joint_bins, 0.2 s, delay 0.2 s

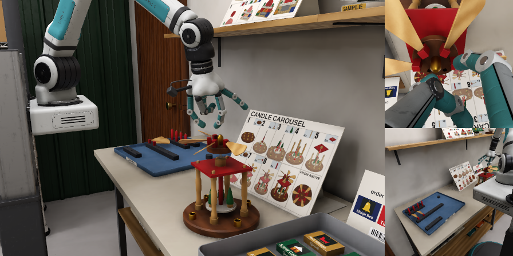R joints 50 21 105 15 51 -95, 434 -375 299, 19 8 -98, 79 58 20, 158, tips 0 27 99, 21 -7 147, 69 94 130, -69 95 129, -21 -7 146. Torso joints 816. Base. Camera -14 -1262 506, 39 89 -22, 91 -41 -2

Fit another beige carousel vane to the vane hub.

105 118 147 119 120 119 255 128 128 128 128 128 128 128 128 128 128 128 128 128 128 128 128 128 128 128
